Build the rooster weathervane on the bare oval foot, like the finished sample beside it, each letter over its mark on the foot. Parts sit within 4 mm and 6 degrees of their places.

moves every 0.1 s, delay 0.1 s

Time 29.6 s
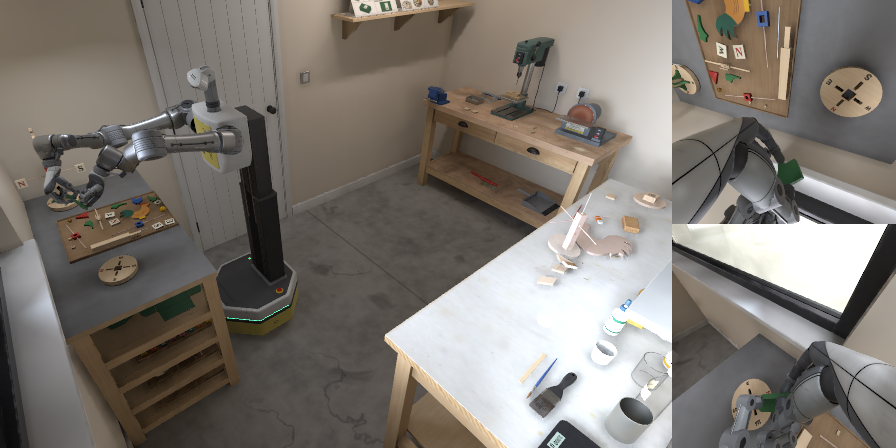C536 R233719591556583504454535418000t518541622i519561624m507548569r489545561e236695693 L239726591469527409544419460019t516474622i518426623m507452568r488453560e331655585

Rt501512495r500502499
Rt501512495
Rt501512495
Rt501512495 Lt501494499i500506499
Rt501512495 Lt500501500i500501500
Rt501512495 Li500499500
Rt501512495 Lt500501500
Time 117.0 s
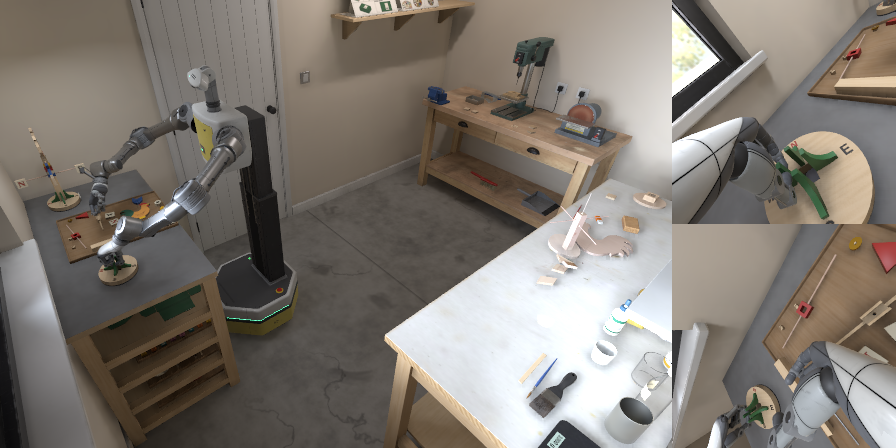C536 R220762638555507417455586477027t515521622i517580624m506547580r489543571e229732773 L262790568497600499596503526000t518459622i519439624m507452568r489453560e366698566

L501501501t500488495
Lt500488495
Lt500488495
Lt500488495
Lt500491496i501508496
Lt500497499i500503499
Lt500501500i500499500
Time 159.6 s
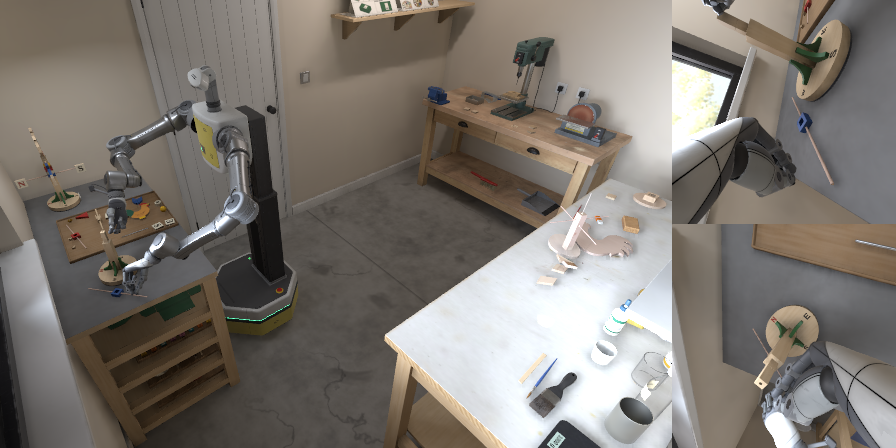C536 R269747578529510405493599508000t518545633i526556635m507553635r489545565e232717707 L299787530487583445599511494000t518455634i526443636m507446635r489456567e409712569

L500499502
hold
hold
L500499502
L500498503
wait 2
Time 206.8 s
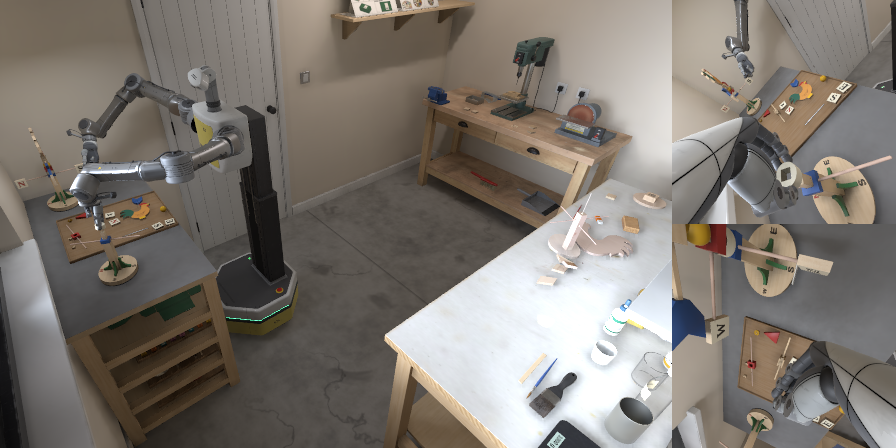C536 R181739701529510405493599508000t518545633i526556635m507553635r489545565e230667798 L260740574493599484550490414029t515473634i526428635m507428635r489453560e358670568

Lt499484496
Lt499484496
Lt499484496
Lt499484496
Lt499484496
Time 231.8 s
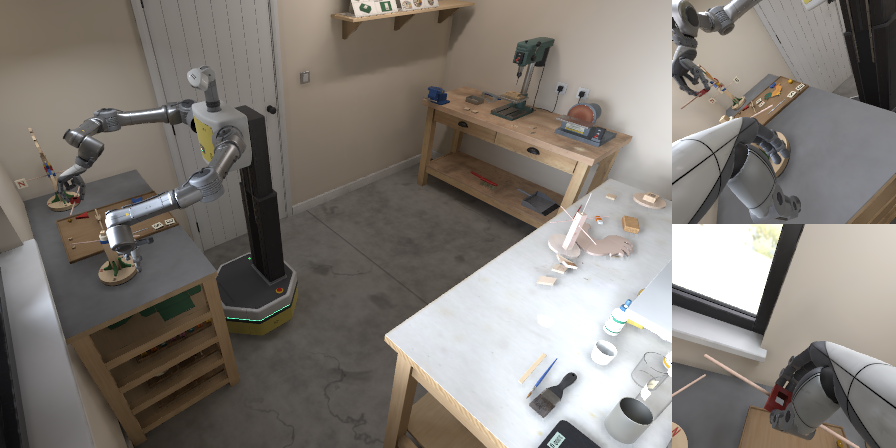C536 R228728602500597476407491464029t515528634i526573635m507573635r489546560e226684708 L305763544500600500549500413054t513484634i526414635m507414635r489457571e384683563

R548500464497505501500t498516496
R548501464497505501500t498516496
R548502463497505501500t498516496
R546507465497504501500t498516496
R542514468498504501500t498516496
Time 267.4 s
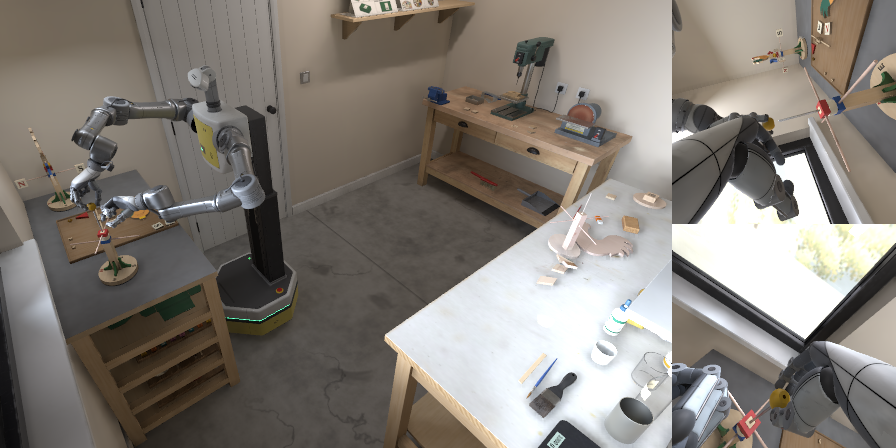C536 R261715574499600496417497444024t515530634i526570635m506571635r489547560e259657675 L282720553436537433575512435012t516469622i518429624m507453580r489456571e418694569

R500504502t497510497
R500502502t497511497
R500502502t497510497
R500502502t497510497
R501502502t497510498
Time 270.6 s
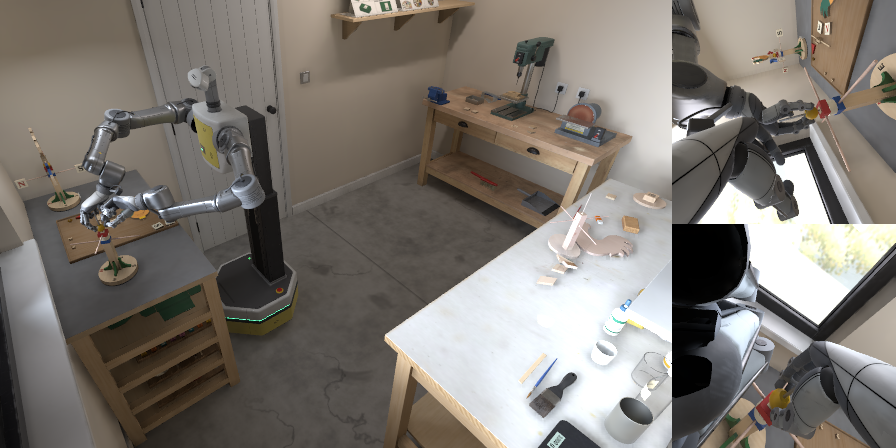C536 R260741574499600496417497444024t515530634i526570635m508571635r489547560e258670673 L282720553436537433575512435012t516469622i518429624m507453580r489456571e418694569

Rt496510497
R500500502t496510497
Rt496510497
Rt496510497
Rt496510497
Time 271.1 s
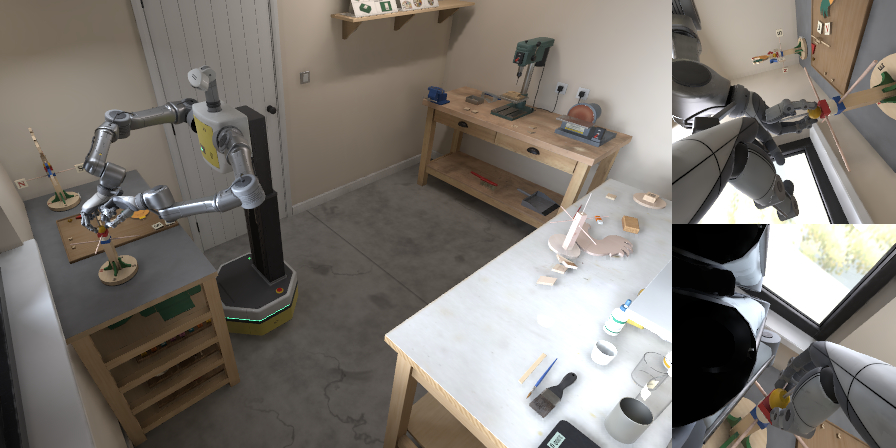C536 R260741574499600496417497444024t515530634i526570635m508571635r489547560e258671673 L282720553436537433575512435012t516469622i518429624m507453580r489456571e418694569

Rt497507499i499496499m499497499
Rt499502500i500499500m500499500
Rt500499500i500501500m500501500
hold
Ri500501500m500501500
Rt500499500i500501500m500501500
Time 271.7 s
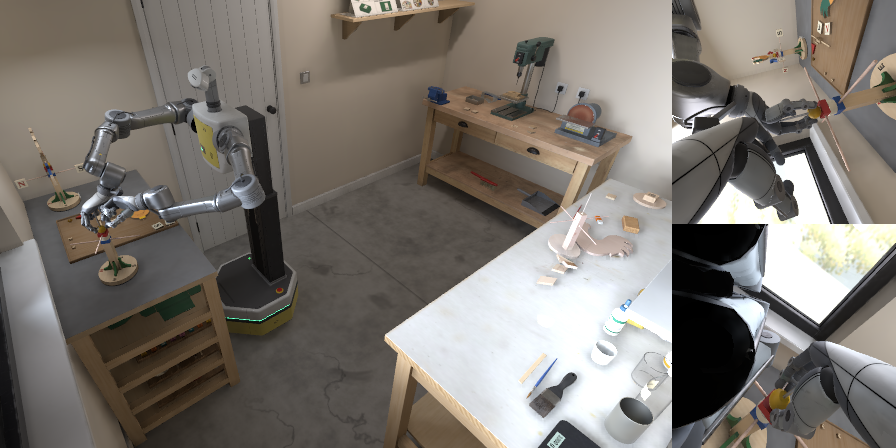C536 R260741574499600496417497444028t515528634i526571636m507572635r489547560e258671673 L282720553436537433575512435012t516469622i518429624m507453580r489456571e418694569

Rt499497500i500504500m500504500
Rt499494500i500506500m500506500r500498503
Rt499496500r500499505
Rr500499506
R500497502r500499506
R500489502m499500500r500499505
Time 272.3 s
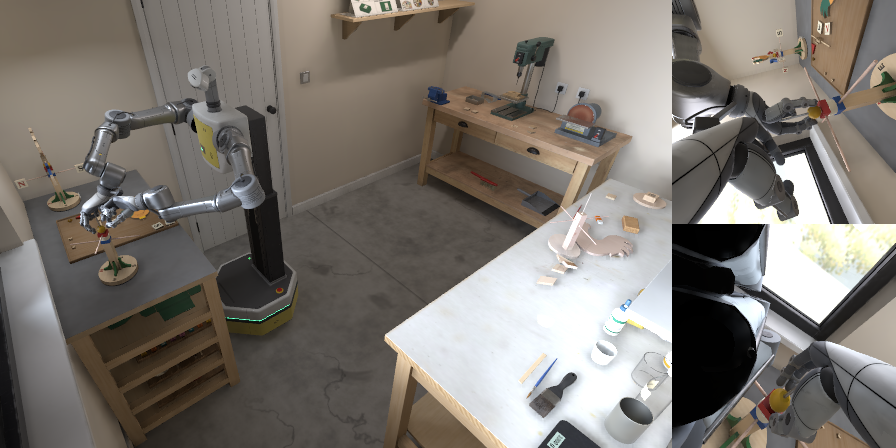C536 R260741574499600496417497444039t514523634i526578636m507578635r489545567e258671673 L282720553436537433575512435012t516469622i518429624m507453580r489456571e418694569

R501480503r500498504
R501473504
R499472506
R492478511
R489487515
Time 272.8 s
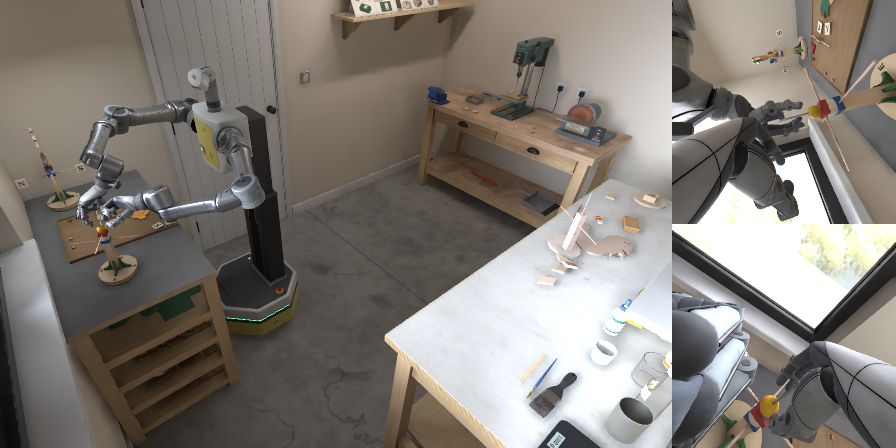C536 R260731575499600496417497444039t514523634i526578636m507579636r489543571e256664676 L282720553436537433575512435012t516469622i518429624m507453580r489456571e418694569

R491494512
hold
hold
hold
hold
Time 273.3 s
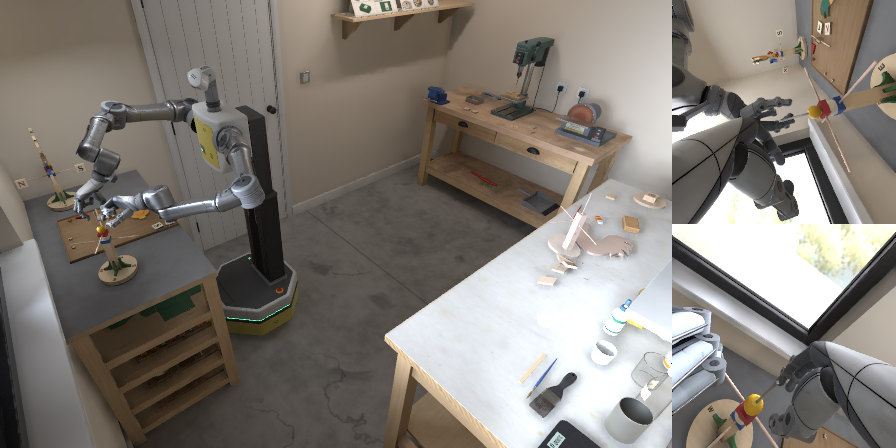C536 R257729578499600496417497444039t514523634i526578636m507579636r489543571e253662678 L282720553436537433575512435012t516469622i518429624m507453580r489456571e418694569

hold
Rt500499501i499503501m500499499
Rt499491502i498512502m499487492
Rt497480501i496523501m499476476
R501499502t496473499i493526499m500472457
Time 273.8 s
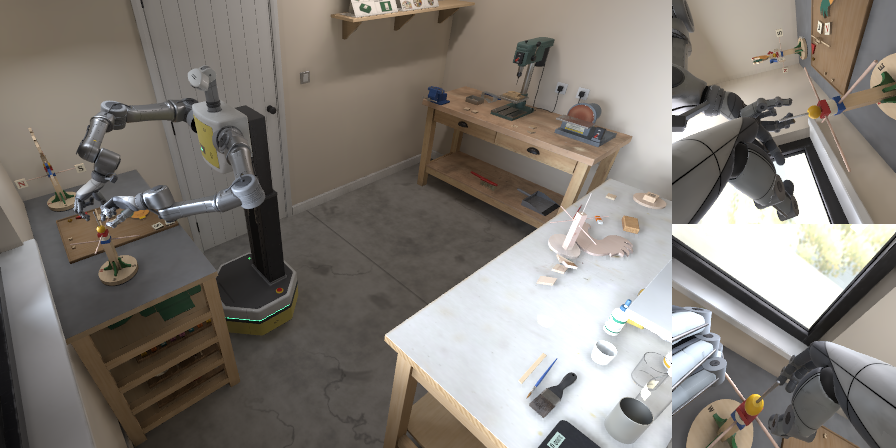C536 R257729578499600496417497444044t513517635i525586637m506569630r489543571e253662678 L282720553436537433575512435012t516469622i518429624m507453580r489456571e418694569

Rt497476498i494521497m501485459
Ri495511497m501496476
Rm501498491
Rm500499495
Rt500502500i499500500m500499496
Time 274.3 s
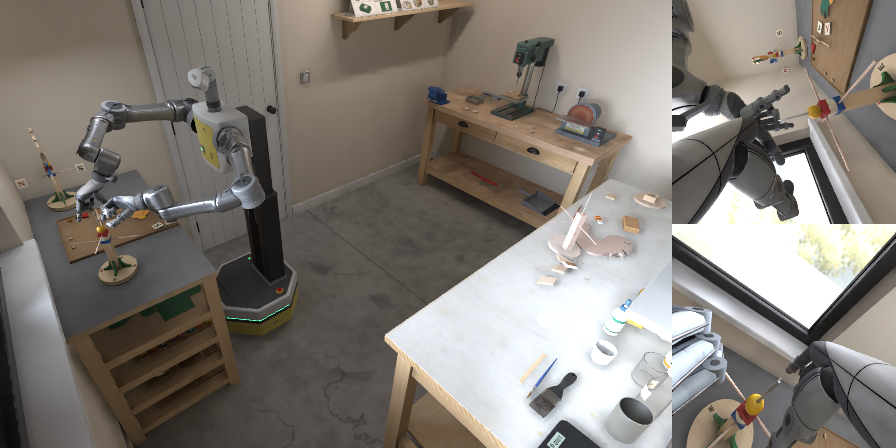C536 R257729578499600496417497444072t509490633i517610635m507547583r489543571e253662678 L282720553436537433575512435012t516469622i518429624m507453580r489456571e418694569

R494503507500501499500t501505500i500497500 L502505508
R485508515500503499500t501508500i499494500 L505514518
R474514524499505499500t502509500i500491500 L508524529
R466518532498507499500t502510500i500490500 L510532537
R462522536497509498500t502510498i500490498 L511537542e504532506
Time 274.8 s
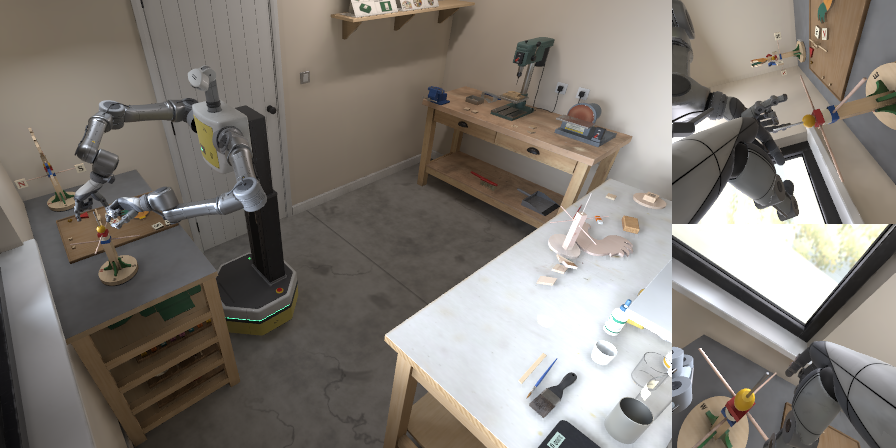C536 R249733585500600495414498449057t510500633i516601635m507547580r489543571e245664685 L284728561436537433575512435012t516469622i518429624m507453580r489456571e421701571

R461523536497511498500t502510495i500490495 L512539543e504535508
R461524536497513498500t502510492i500490491 L512540544e503537509
R461523536497514498500t502510491i500491490 L512541544e502540511
R461523536498514498500t502510494i500491494 L512540543e502540513
R461522536498514498500t502510497i501491498 L512538542
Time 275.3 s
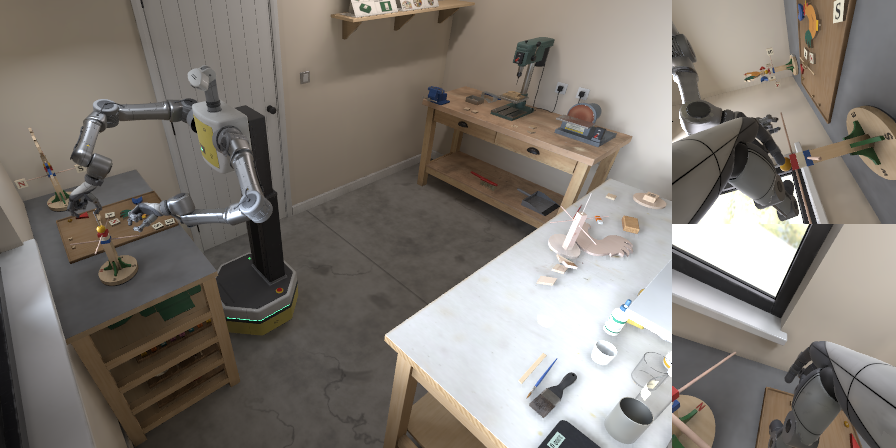C536 R227747605503599489404499471029t514519623i516582624m507547580r489543571e232669700 L291751585436537432575512435012t516469622i518429624m507453580r489456571e423721576

R461522536497515498500i500496500 L511533538
R462523536497516498500i501496500 L509528531
R462523536497516499500t500503500i500496500 L505518520
R462523535497516500500t498493502i500497499 L502508510
R462523535497516500500t500500499i501493498m500500497r500501498
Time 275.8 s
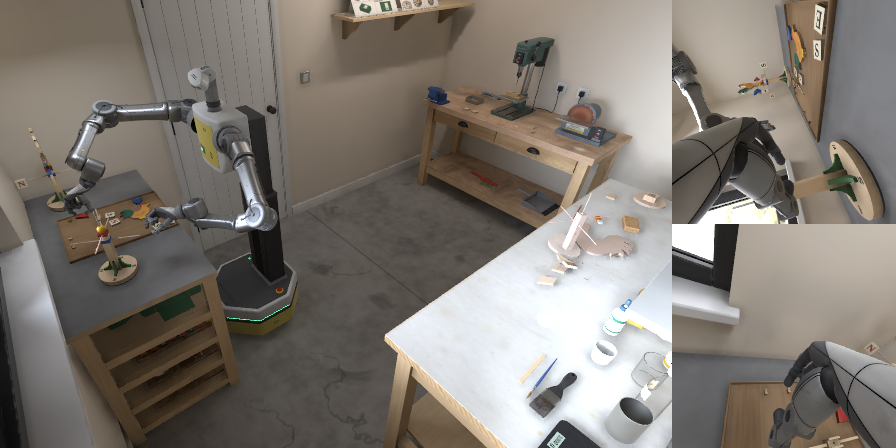C536 R208758621502599483400501496019t516526623i517575624m507547580r489543571e224675712 L295763598436537432575512435012t516469622i518429624m507453580r489456571e424734583

R462522535497515500500t500501499i500499500m500501500r500501500 L500499501501500500500
R462522536498515500500t501507498i500498499m500501500
R462523536498515500500t501508499i501496499m500500498r500500498
R462523536498514501500t500502500i500501500m500500501r500499501 L501499501
R462523535498514502500
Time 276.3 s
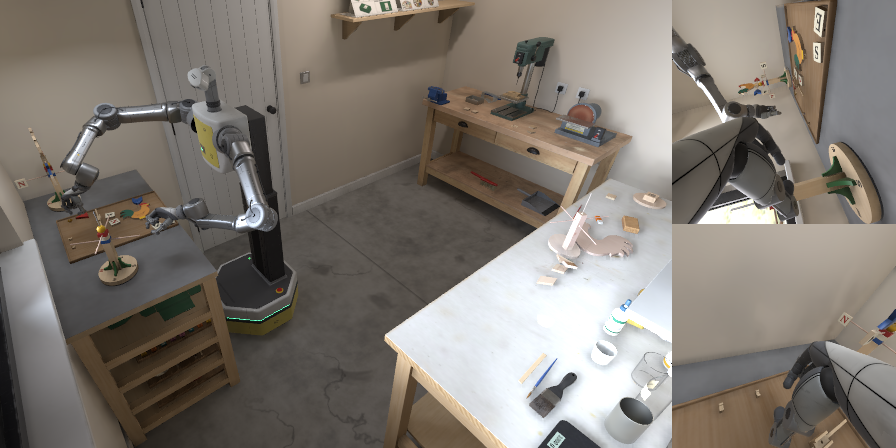C536 R186772641496598478404502526012t516530622i518570622m507547578r489544570e220683723 L295763598436537433575512435012t516469622i518429624m507453580r489456571e424734583

R462523535498513502500r500500502
R462523535498512501500
R461522536499510501500
R462522536499509501500
R467520531499507502500
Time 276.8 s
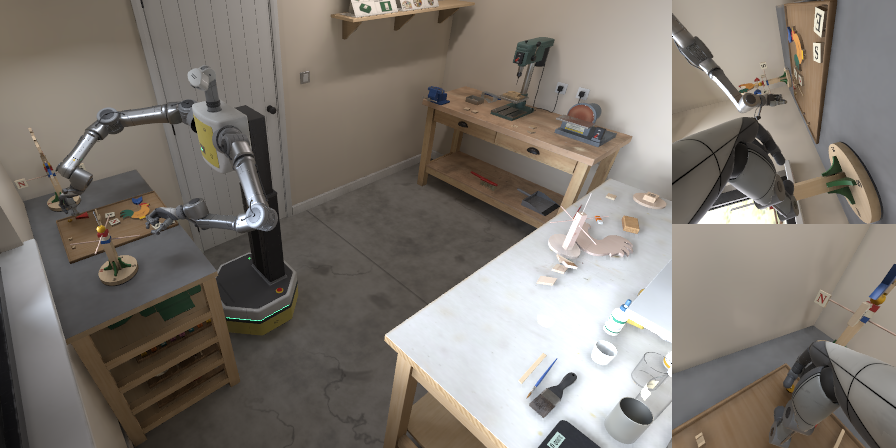C536 R167783657490597477410501544016t516528622i518573623m507547580r489544572e218692730 L295763598436538433575512435012t516469622i518429624m507453580r489456571e425734583

R473517526499505502500
R483510517500503501500
R493503508
hold
hold
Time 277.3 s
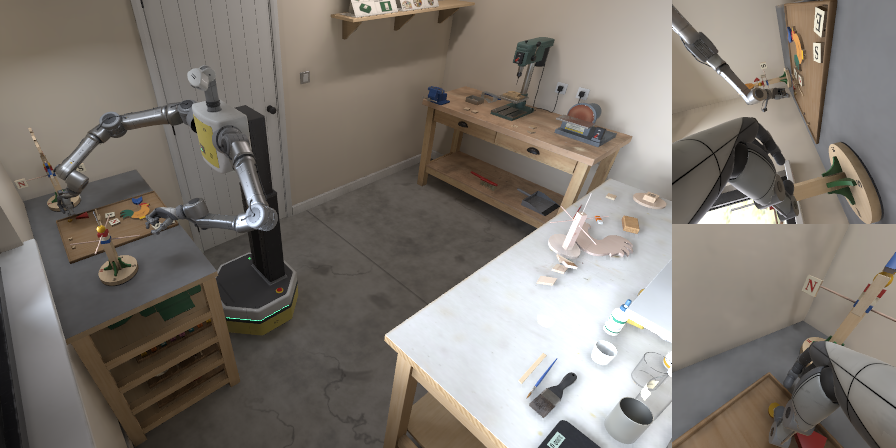C536 R156790666488597478413500550016t516528622i518573623m507547580r489544572e218696732 L295763598436537433575512435012t516469622i518429624m507453580r489456571e425734583

hold
hold
hold
R501499499
hold
hold
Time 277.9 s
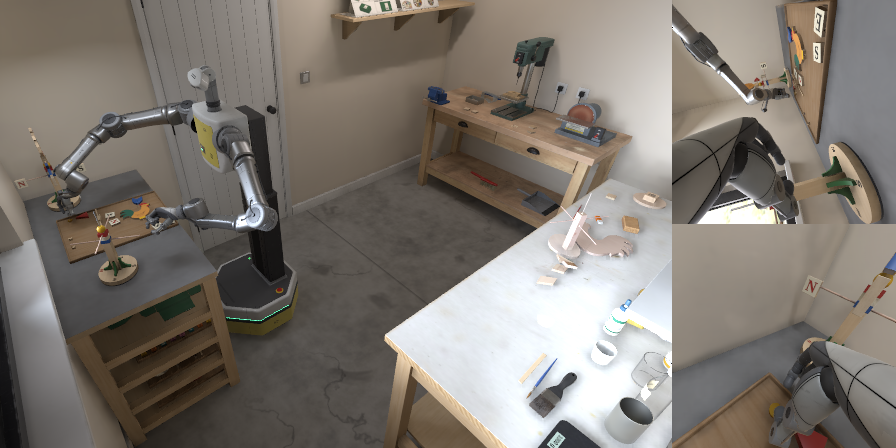C536 R157790666487597478413500550016t516528622i518573623m507547580r489544572e218696732 L295763598436537433575512435012t516469622i518429624m507453580r489456571e425734583

R501499501
hold
R501501501
R501510501
R501518501
R501520501
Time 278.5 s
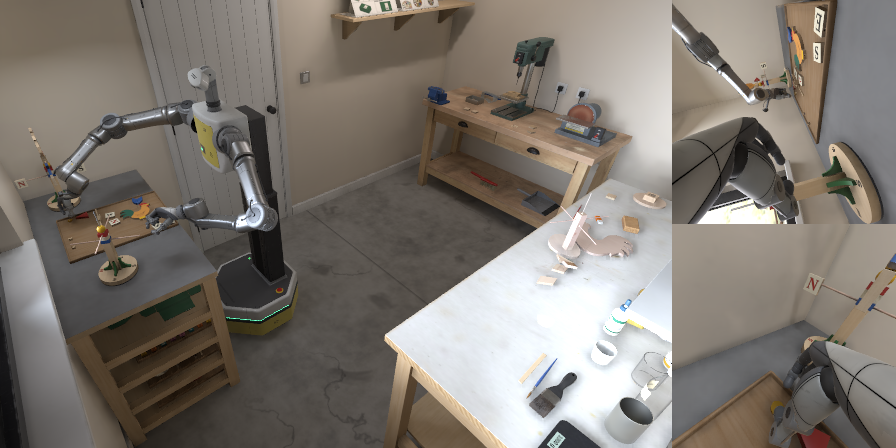C536 R157795666488597478413500550016t516528622i518573623m507547580r489544572e219699731 L295763598436538433575512435012t516469622i518429624m507453580r489456571e425734583

R500516501
R501512501
R502508501
R501505501
R501503501
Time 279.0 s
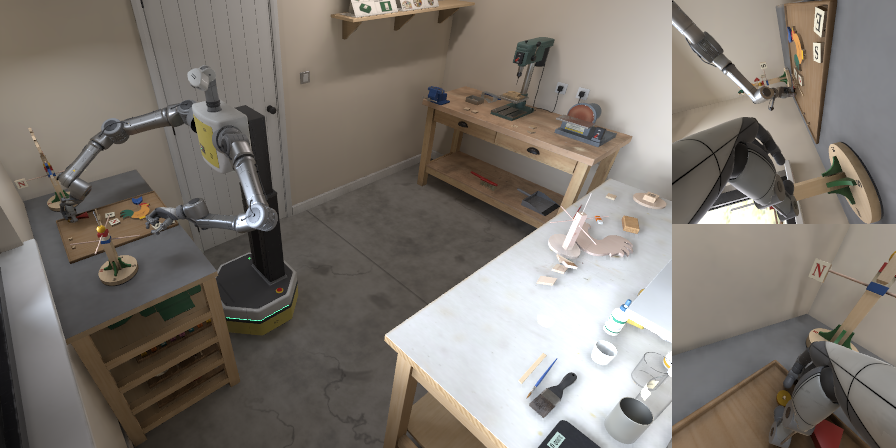C536 R157801666487597478413500550016t516528622i518573623m507547580r489544572e220704729 L295763598436537433575512435012t516469622i518429624m507453580r489456571e425734583

hold
R501500501
Rt500502500i500499500
Rt501505500i500496500
hold
Rt501504500i501496500
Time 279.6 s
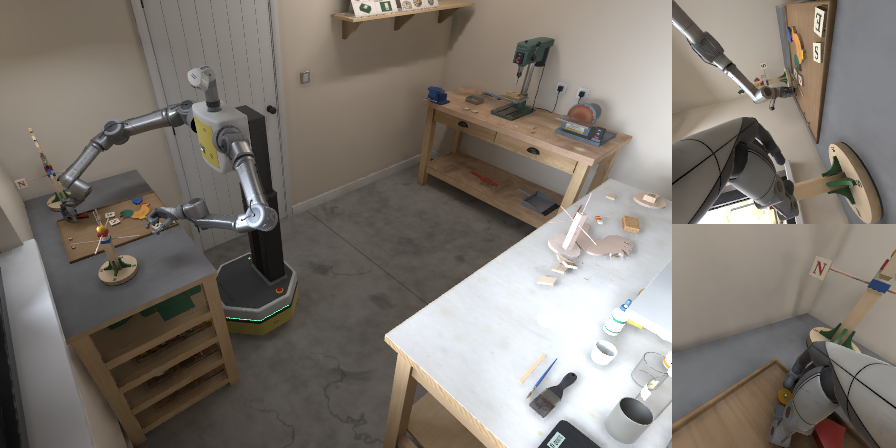C536 R157801666487597478413500550012t516531622i518571623m507547580r489544572e220704728 L295763598436537433575512435012t516469622i518429624m507453580r489456571e425734583

Rt501504500i501496500
Rt501504500i501496500
Rt500501500i500499500
Rt500504499i500496498m500500497r500500497
R500498501
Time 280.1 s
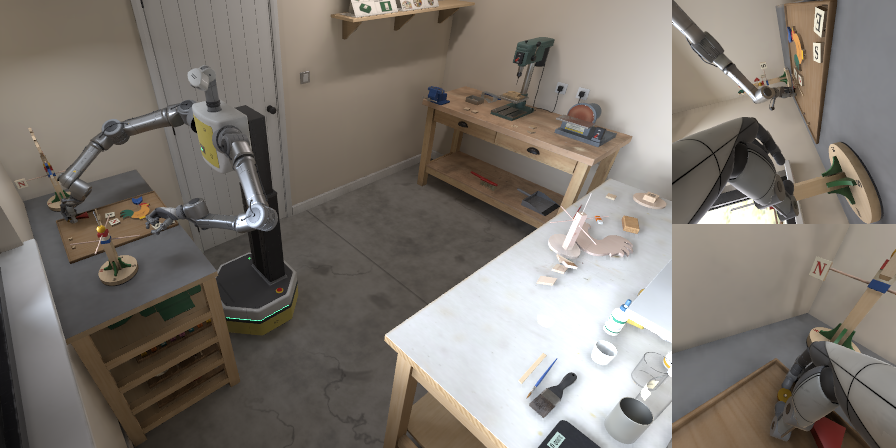C536 R157801666487597478413500550008t517534622i518568623m507547578r489544570e220704728 L295763598436537433575512435012t516469622i518429624m507453580r489456571e425734583

R500496501t500505498i500495498m500500496r500500497
R501492501m500500497r500500497
R501486501m500500497r500500497
R501480501t500505499m500500497r500500497
R501476501t500505499m500500497r500501497
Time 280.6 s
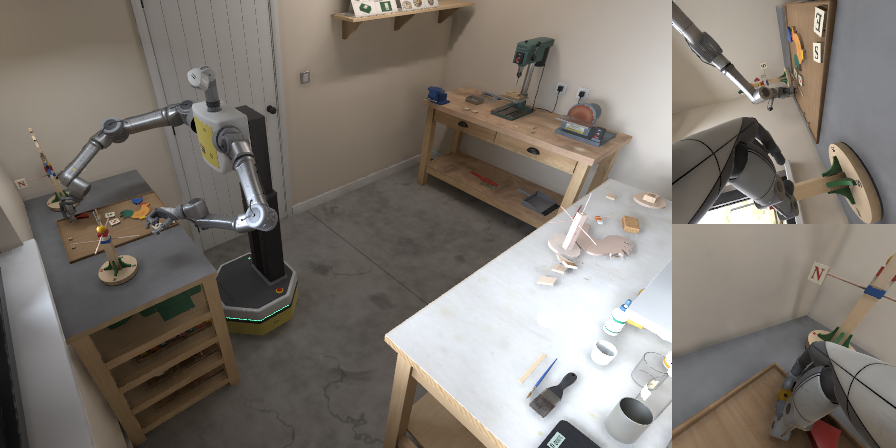C536 R157796666487597478413500550007t517535622i518568623m507547574r489544566e219701730 L295763598436537433575512435012t516469622i518429624m507453580r489456571e425734583

R501476501
R500484501t500505499m500500497r500501498
R501494501
Rt500504499m500501498r500501498
hold
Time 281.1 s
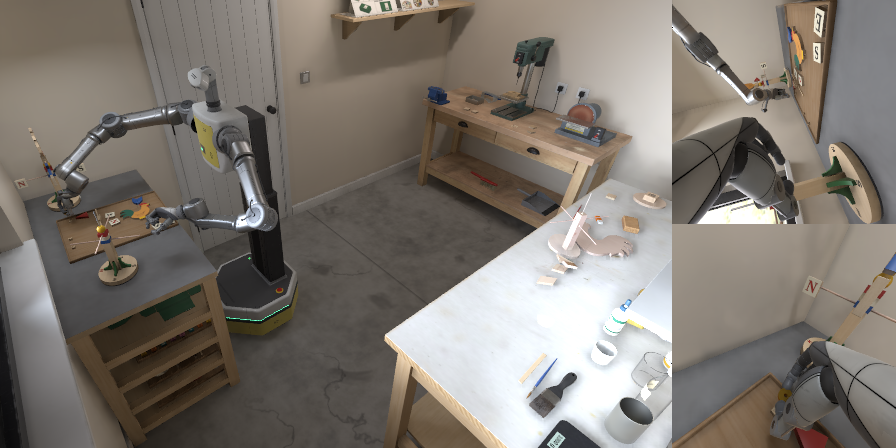C536 R157790666487597478413500550007t517535622i518568623m507548570r489545562e218696732 L295763598436538433575512435012t516469622i518429624m507453580r489456571e425734583

R503498499
R511492492
R520484484500498500500
R529477476500496500500
R536473470500495499500
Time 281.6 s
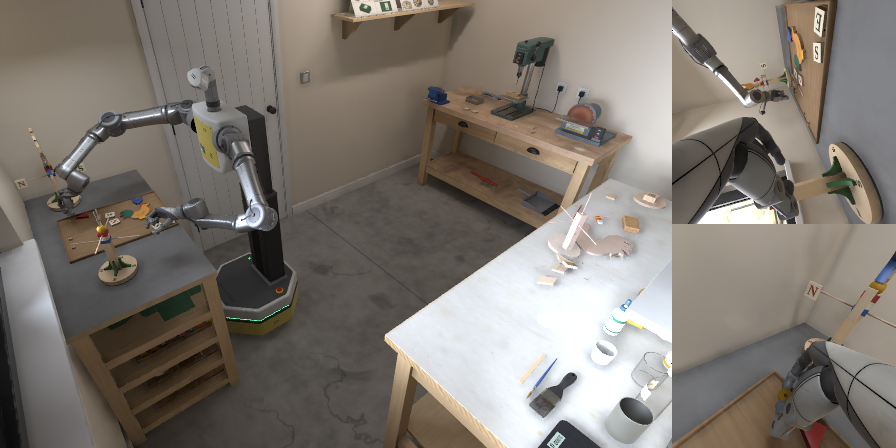C536 R164784659488597477412500547008t517535622i518568623m507548569r489546561e218692730 L295763598436537433575512435012t516469622i518429624m507453580r489456571e425734583

R539470467500495499500
R539470467500494499500
R539471467500493499500
R539471467500492499500
R539470467500492499500
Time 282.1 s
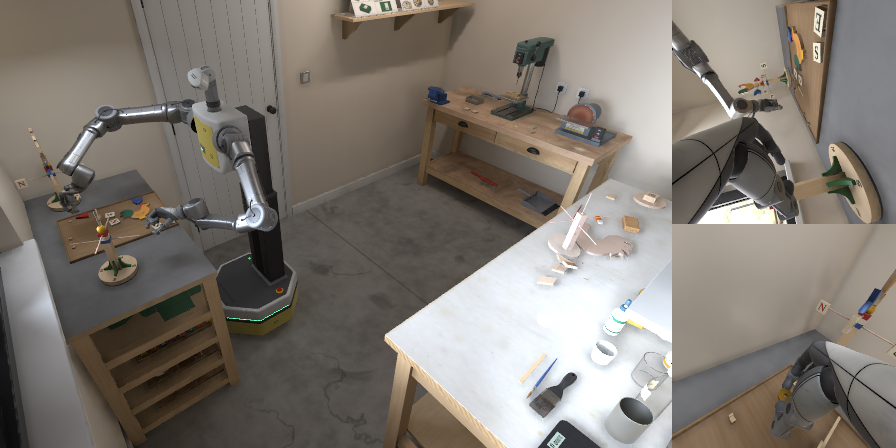C536 R186767639492597476407501536008t517535622i518568623m507548569r489546561e220682722 L295763598436537433575512435012t516469622i518429624m507453580r489456571e425734583

R539470467500492499500
R538470467500491499500
R538470467500491500500
R539470468500491500500t500505499
R539470468500491500500t500505499
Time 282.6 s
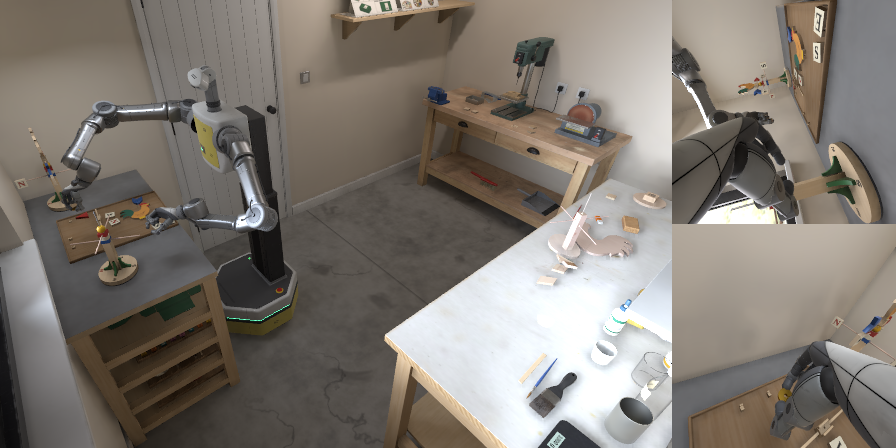C536 R204754623496597475402501522008t517535622i518568623m507548569r489546561e225674711 L295763598436537433575512436012t516469622i518429624m507453580r489456571e425734583

R538470467500490500500t500505499
R538471468500490500500t500505498
R538470468499491500500t500505498
R538470468499492500500t500504498
R539470468500492500500t499504499
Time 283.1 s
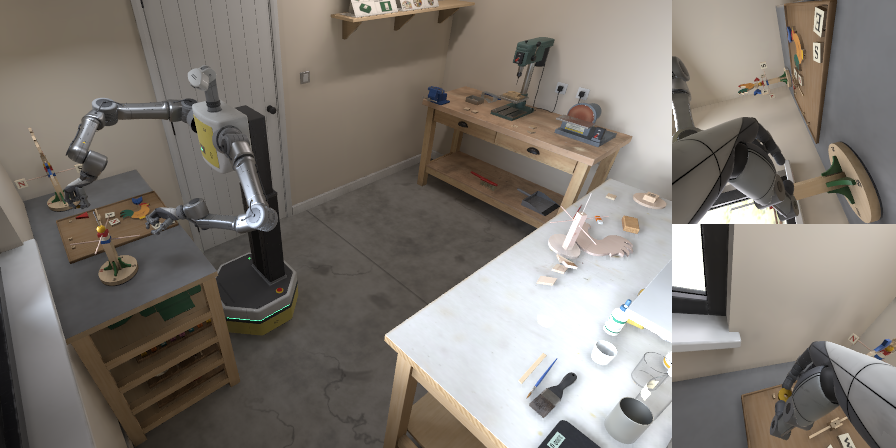C536 R227737603500597475400501504007t517535622i518568623m507548569r489546561e233666699 L295764598436537433575512436012t516469622i518429624m507453580r489456571e424734583

R539470468500492501500t499504499
R539471468499492501500t499504499
R539471467499492501500t499505499
R539472467499493501500t499505499
R539473467499494501500t499504499
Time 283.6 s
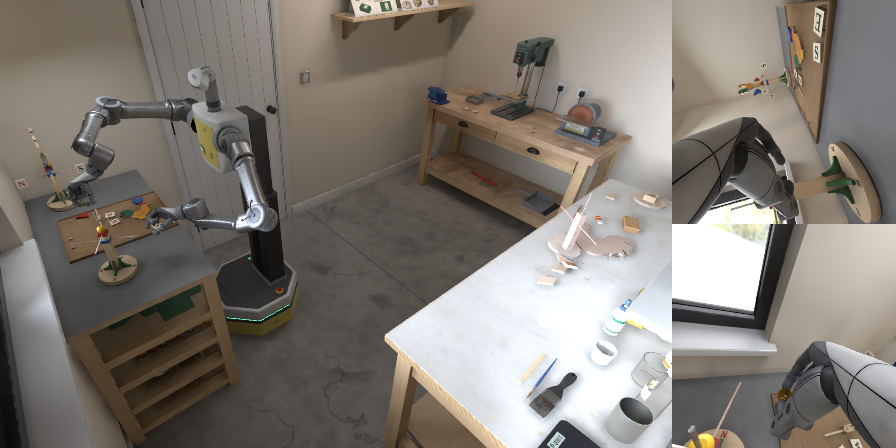C536 R247722585501597475400499491008t517535622i518568623m507548569r489546561e247660685 L295764598436537433575512436012t516469622i518429624m507453580r489456571e424734583

R538476468499495501500t499504499
R536483471499495501500t499505499
R526497480t499505499
R514508490t499505498
R505507497t499505498i501495498
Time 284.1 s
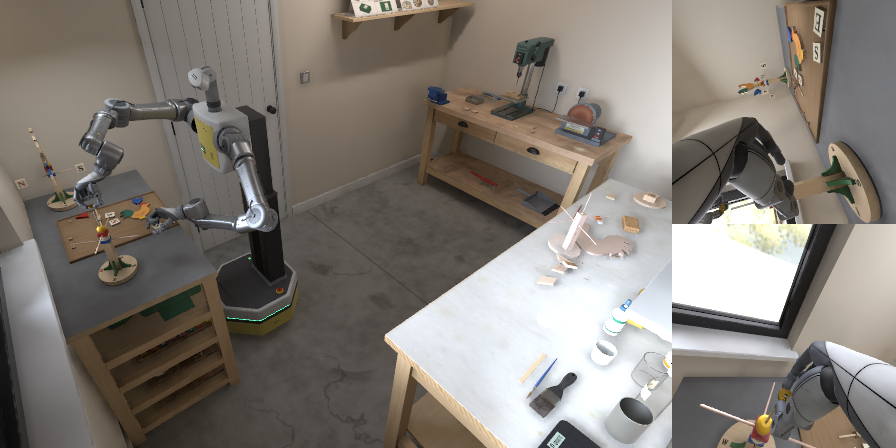C536 R261719573502597475401498485007t517535622i518568623m507548569r489546561e260660674 L295764598436538433575513435012t516469622i518429624m507453580r489456571e424734583

R501502501500499500500t499504498
Rt499504499
Rt499504499
R501499502499500500500t499505499
Rt499505499
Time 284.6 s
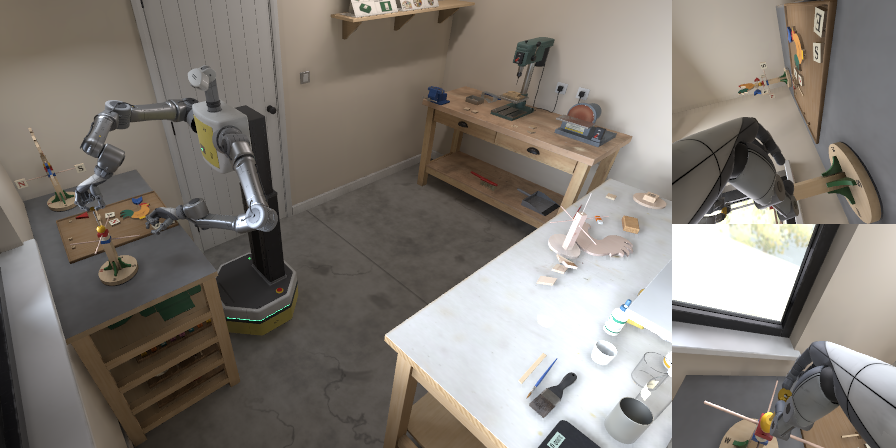C536 R261719573502597475401498485008t517535622i518568623m507548569r489546561e260660673 L295763598436537433575513435012t516469622i518429624m507453580r489456571e424734583

R500502502t499505499
R499507503501500499500t499505499
R499508503t499505499
Rt499505499
R501501502t499505498
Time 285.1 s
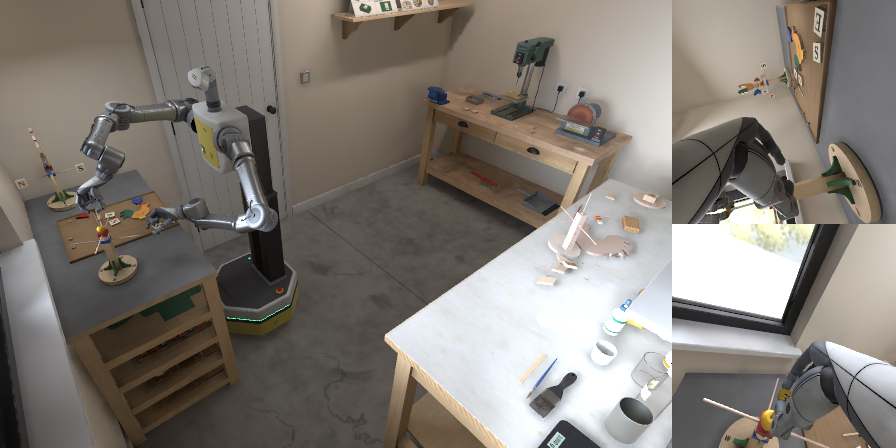C536 R260722573503597475401499485008t517535623i518568623m507548569r489546561e260662673 L295764598436538433575512435012t516469622i518429624m507453580r489456571e424734583

R501501502t499505498i501495499
R500502502t499505498
R500502502t499504499
R500502502t499504499
Rt499504499
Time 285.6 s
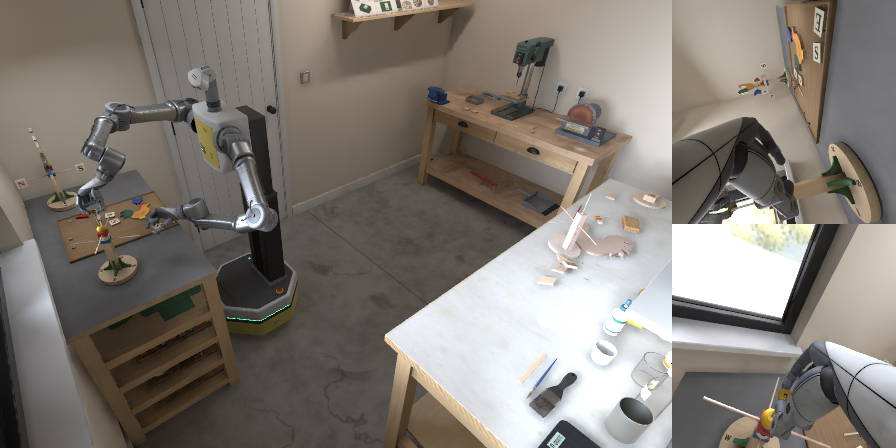C536 R260724573503597475401499485007t517535622i519568624m507548569r489546561e260662673 L295764598436538433575512435012t516469622i518429624m507453580r489456571e424734583

R501500502t499505499
R501500502t499505499
Rt499505499
Rt499505498
Rt499505498
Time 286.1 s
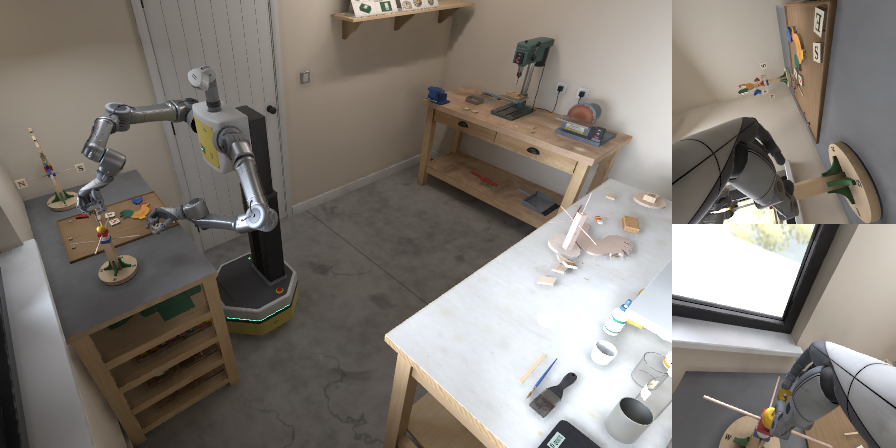C536 R261724573503597475401499485008t517535622i519568624m507548569r489546561e260663673 L295763598436537433575513435012t516469622i518429624m507453580r489456571e424734583

Rt499505498
Rt499504499
R500498503t499504499
Rt499504499
Rt499505499
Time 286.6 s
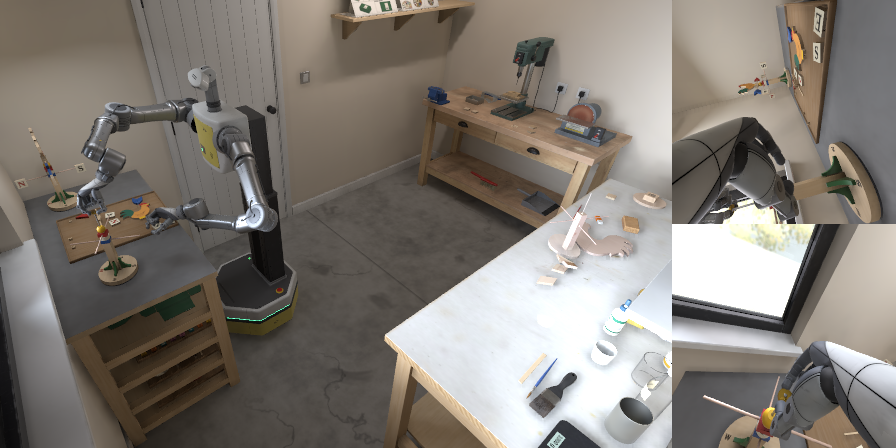C536 R261724574503597475401499485008t517535622i519568624m507548569r489546561e260662673 L295764598436537433575513435012t516469622i518429624m507453580r489456571e424734583

Rt499505499
Rt499505499
R500500502t499505498
R500505502t499505498
R500511502t499505498
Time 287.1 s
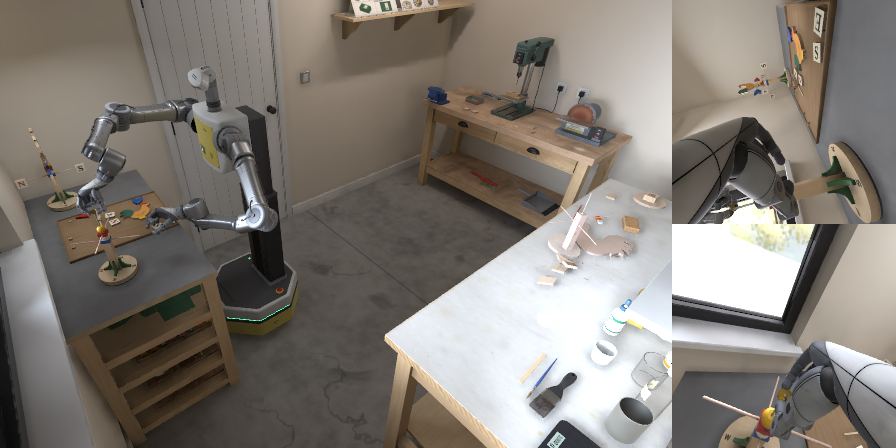C536 R260725574503597475401499485007t517535622i519568624m507548569r489546561e260663673 L295763598436537433575513435012t516469622i518429624m507453580r489456571e424734583

R500518502t499504499
R500523502500500501500t499504499
R500523502t499504499
R501519502t499505499
R500514503t499505499
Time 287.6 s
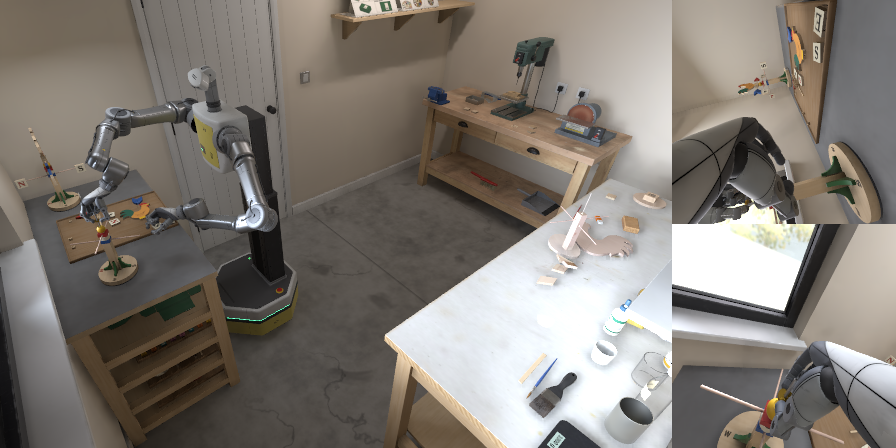C536 R260736573502597476401498484008t517535622i519568624m507548569r489546561e259669672 L295764598436538433575513435012t516469622i518429624m507453580r489456571e424734583

R500510503t499505499
R500506502501500500500t499505499
R500504502t499505499
Rt499505498
Rt499505498
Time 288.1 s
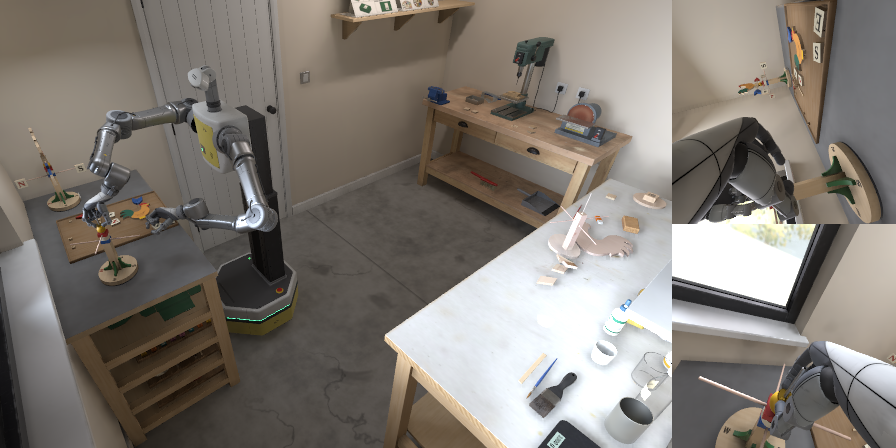C536 R260740574502597477401498484008t517535623i519568624m507548569r489546561e260671671 L295764598436538433575513435012t516469622i518429624m507453580r489456571e424734583

Rt499505498
Rt499504499
Rt499503499i500496498
Rt500501500i500499500
Rt500499500i500501500
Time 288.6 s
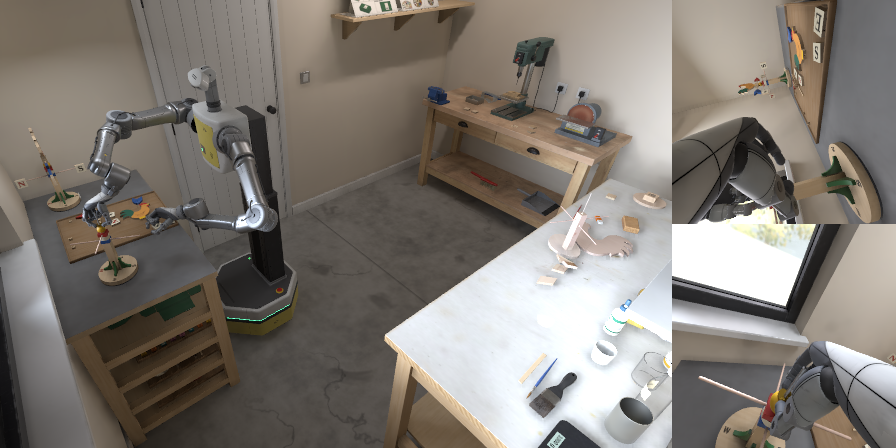C536 R260740574502597477401498484008t517534622i518568624m507548569r489546561e260671671 L295764598436537433575513435012t516469622i518429624m507453580r489456571e424734583

hold
Rt500499500i500501500
Rt500499500i500501500
Rt500497500i500504500
Rt499495500i499505500m500499504r500499503
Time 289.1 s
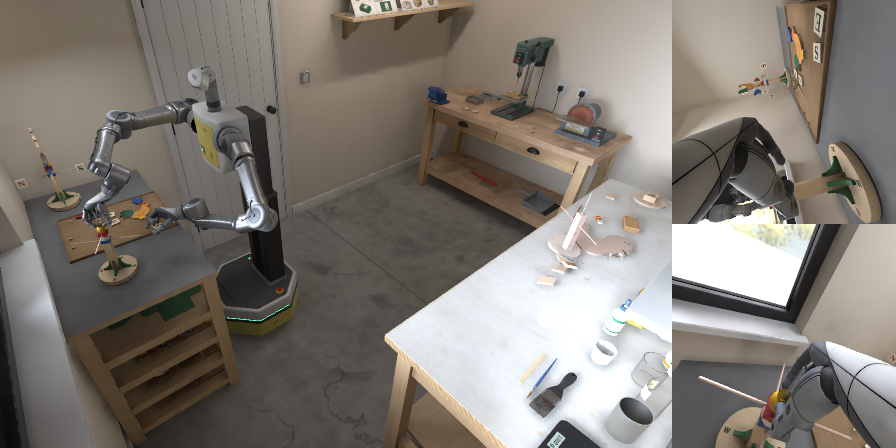C536 R260740574502597477401498484012t517532622i518571624m507548569r489546561e260671671 L295764598436537433575513435012t516469622i518429624m507453580r489456571e424734583

Rm500499506r500499506
Ri499501500m500499508r500499506
Rm500500506r500499506
Rm500500504
R500498504m500500502r500499503 L498499503
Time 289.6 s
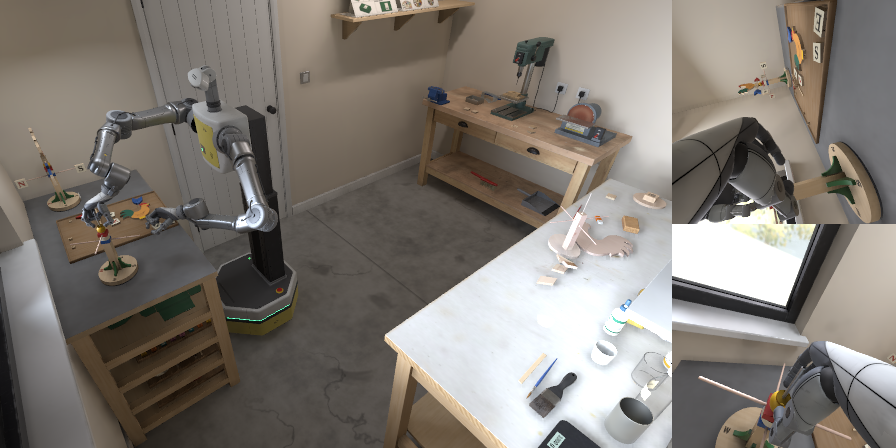C536 R260740574502597477401498484017t516528622i517574624m507547579r489544570e260671671 L295764598436538433575512435012t516469622i518429624m507453580r489456571e424734583

R499494511 L488499507
R497488519t500498500i500501500 L476499513
R494482527500498500500t499495500i499504500 L465499518
R490479533500496499500t499492499i499508499 L458498521e448518495
R482477539500493499500t498492501i499508501 L454498524e443518498
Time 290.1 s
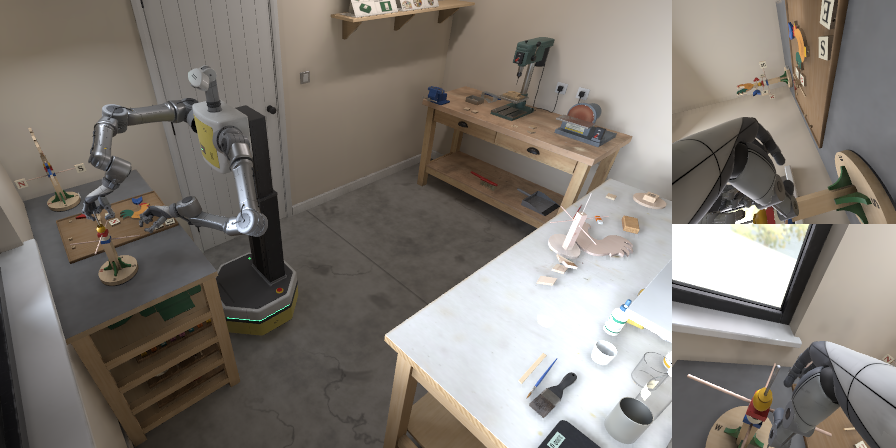C536 R258734584503597476402498482024t515523622i517579624m507547580r489543571e251664680 L281764604436537433575513436012t516469622i518429624m507453580r489456571e408742582

R476478544501491498500 L453498525e442518502
R473484549501489498500i500502501 L452498525e442516506
R473491552501487498500 L453499524e444513509
R473495552501486498500 L454499524
R473498552500485498500 L457499522
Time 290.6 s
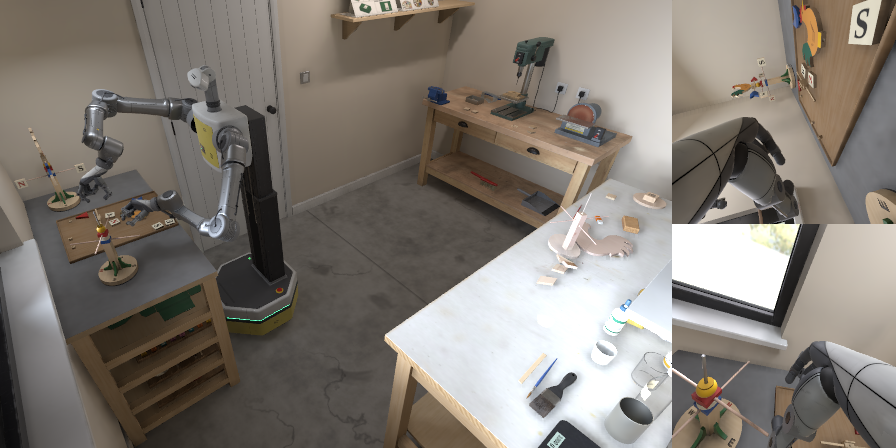C536 R244727610511597478408501460031t514518624i516584625m507547580r489543571e231657707 L254764618436537432576512436012t516469622i518429624m507453580r489456571e378750586

R473500552500485498500 L464498519
R473502553500485499500 L474498514
R474506552499485499500 L487499508
R476512550499486499500 L497499503
R478521547499488499500
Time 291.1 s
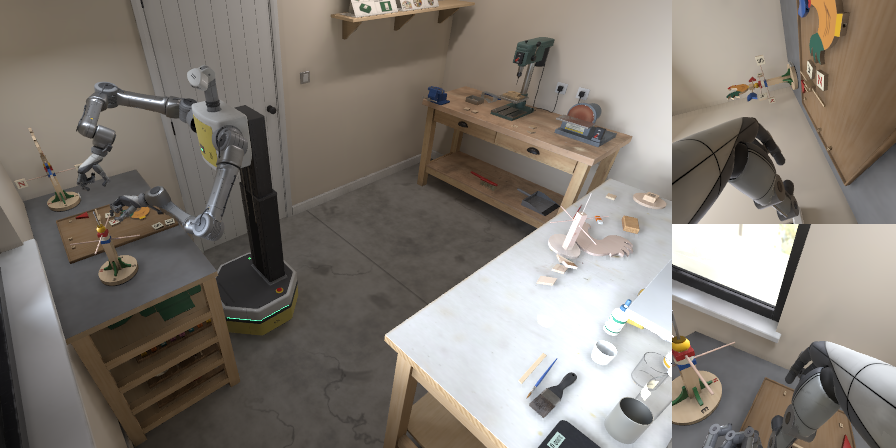C536 R231730635517596480421501439031t514518624i516584625m507547580r489543571e220661742 L244763622436537433575512436012t516469622i518429624m507453580r489456571e365752590

R479530543499489500500
R482539536499491500500
R485546531499494500500
R489551524
R492554518
